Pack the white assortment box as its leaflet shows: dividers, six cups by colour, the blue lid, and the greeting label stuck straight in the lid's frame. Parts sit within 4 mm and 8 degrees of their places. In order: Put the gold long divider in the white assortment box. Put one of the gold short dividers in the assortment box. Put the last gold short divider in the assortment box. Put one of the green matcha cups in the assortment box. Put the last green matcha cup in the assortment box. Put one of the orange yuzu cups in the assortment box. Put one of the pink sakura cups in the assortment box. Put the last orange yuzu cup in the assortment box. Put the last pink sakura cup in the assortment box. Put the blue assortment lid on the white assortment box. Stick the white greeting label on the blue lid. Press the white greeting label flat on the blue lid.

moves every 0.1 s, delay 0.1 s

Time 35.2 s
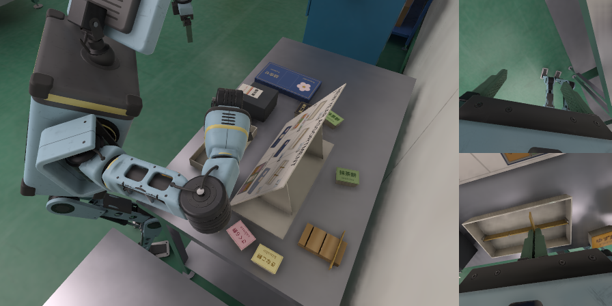C553 R496691400490599507446500416002e489636320 L458660522500600500525500403110e397631561

R500502500
R500504500
R499508500499499500500
R498510500499499501500e502501502
R497509501
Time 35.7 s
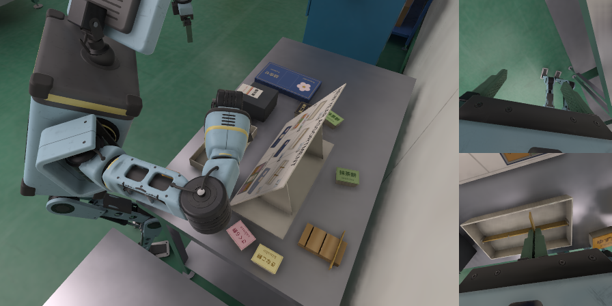C553 R496692399490599506447500415002e489637320 L458660522500600500525500403110e397631561

R498506501501500502500
R499505500502500503500
R500505500503500504500
R501506500503500504500
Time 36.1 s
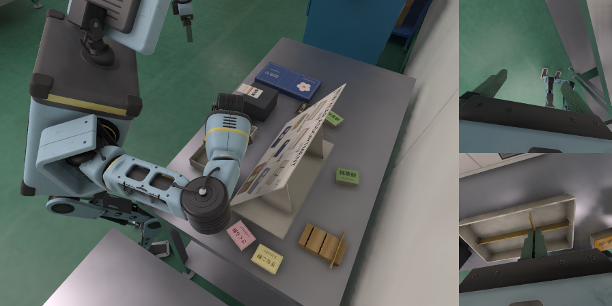C553 R495695400487599507447499415002e490638320 L458660522500600500525500403110e397631561

R501507500502500503500
R500508500
R500508500
R500508499
